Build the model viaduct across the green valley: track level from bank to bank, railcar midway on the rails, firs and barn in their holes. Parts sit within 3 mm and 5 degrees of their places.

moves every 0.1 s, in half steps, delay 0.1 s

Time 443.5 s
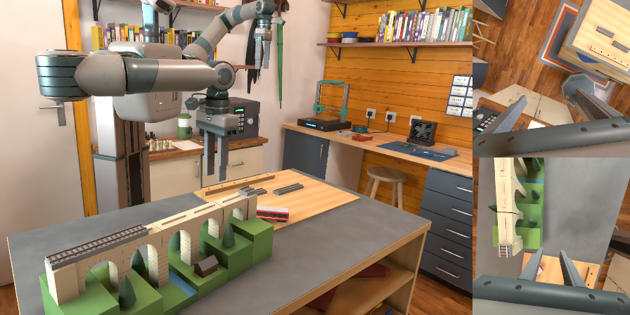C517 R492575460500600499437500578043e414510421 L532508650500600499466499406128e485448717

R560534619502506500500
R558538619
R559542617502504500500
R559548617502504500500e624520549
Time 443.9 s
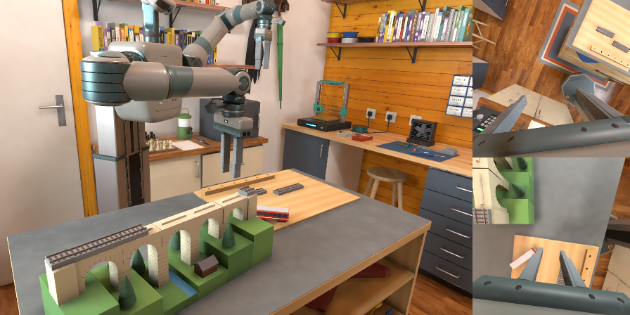C517 R502581480499600500439500579043e434512425 L532508650500600499466499406128e485448717

R557554615
R556560611500504498500
R552570604500504498500
R548578593
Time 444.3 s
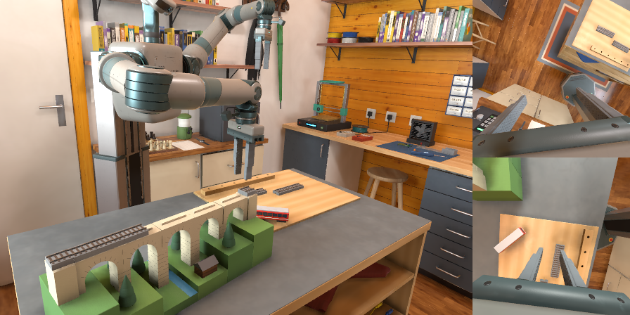C517 R510588498499600500441500580043e454516434 L532508650500600499466499406128e485448717

R538582574
R529578552500502498500
R516564530
R508548513
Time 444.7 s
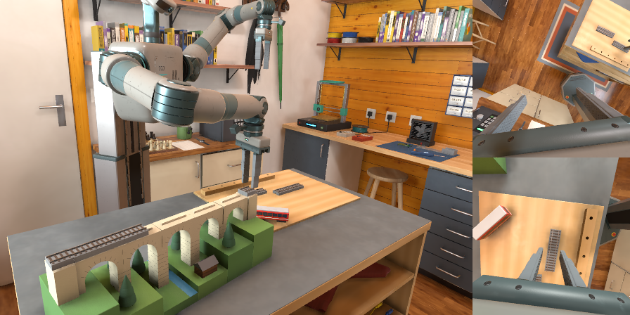C517 R518602512499600500442500582043e467525443 L532508650500600499466499406128e485448717

R504530503
hold
R502506498502500500500
hold
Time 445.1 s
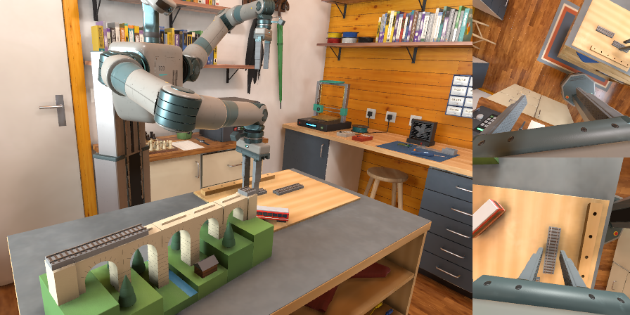C517 R518607514500600500442500582043e468529445 L532508650500600499466499406128e485448717

hold
hold
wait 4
R501514496498500500500
R499524496e511502510
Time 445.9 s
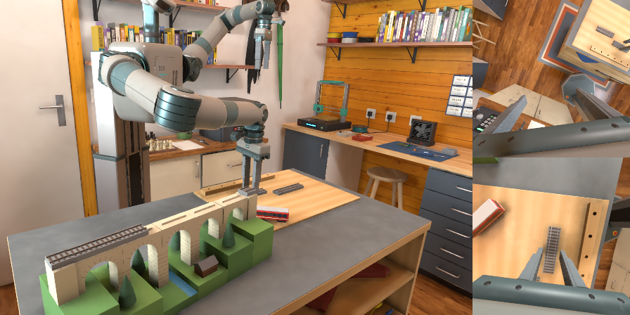C517 R518607514500600500442500582043e468529445 L532508650500600499466499406128e485448717

R499530496
R501528496500500498500
hold
R500512498
